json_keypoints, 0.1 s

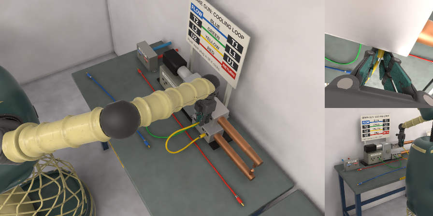R 839 -409 193, -1 0 -100, -2 -100 0, 14. Camera 228 -1034 1321, 34 54 -78, 85 -52 1
{"arm": {"points": [840.4, -408.6, 312.8, 839.3, -391.7, 192.7, 838.8, -426.1, 192.8]}}

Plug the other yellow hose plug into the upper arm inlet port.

{"arm": {"points": [850.0, -409.5, 311.4, 850.8, -399.6, 191.4, 850.4, -420.0, 191.4]}}
